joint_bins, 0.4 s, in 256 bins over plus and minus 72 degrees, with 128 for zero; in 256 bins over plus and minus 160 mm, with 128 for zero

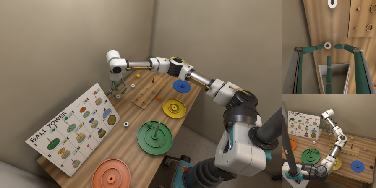R joints 96 24 -79 66 84 -98 -96, 756 -170 78, -1 0 -100, -74 67 1, 45, tips 0 -29 200, 25 15 199, -25 14 199. Torso joints 246. Base. Camera 357 387 862, 24 -60 -76, -91 -42 5

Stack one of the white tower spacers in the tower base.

128 128 128 128 128 128 128 66 128 128 128 128 128 128 128 128 128 128 128 128 128
